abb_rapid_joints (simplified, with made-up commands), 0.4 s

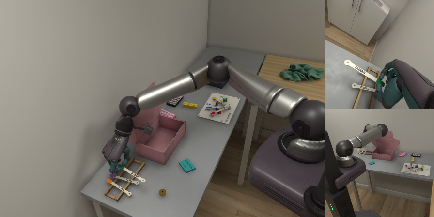R joints 6 86 77 73 -59 52 -45, 522 376 94, 2 -5 -100, -17 98 -6, 3, tips 18 34 106, 19 59 107, 6 44 63, -10 42 56, -22 42 51. Torso joints 716. Base. Camera -85 689 840, 60 -53 -59, -69 -72 -5
MoveAbsJ [5.9,85.6,76.6,72.6,-58.7,51.8,-44.9], v10, fine, tool0;
g_MoveTo 2.8;
Set_thumb [17.9,33.7,105.9];
Set_index [18.7,58.7,107.3];
Set_middle [6.4,44.5,63.1];
Set_ring [-9.8,42.1,56.1];
Set_little [-22.2,42.0,50.9];
Set_torso [715.7];
Set_base [0.0,0.0,0.0];

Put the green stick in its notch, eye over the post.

MoveAbsJ [29.6,78.8,76.2,95.9,-59.1,46.1,-37.8], v300, fine, tool0;
g_MoveTo 0.0;
Set_thumb [18.1,37.7,103.8];
Set_index [19.3,54.5,105.3];
Set_ring [-9.9,42.3,56.0];
Set_little [-21.8,42.1,50.8];
